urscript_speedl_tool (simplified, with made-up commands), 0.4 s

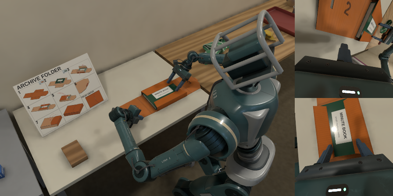R 126 1057 1170, -54 77 -34, -54 -1 84, 74. L -64 1053 912, 49 71 51, 52 -71 48, 0. Base. Camera 1098, -2 70 71, 100 3 0

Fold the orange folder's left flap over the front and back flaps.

right: speedl(in_tool([0.000, 0.000, 0.000, 0.00, 0.00, 0.00]), a=5)
right: rq_move(82)
left: speedl(in_tool([-0.002, -0.021, 0.019, 0.00, 0.01, -0.08]), a=5)
left: rq_move(255)
set_base([0.000, 0.000, 0.000])
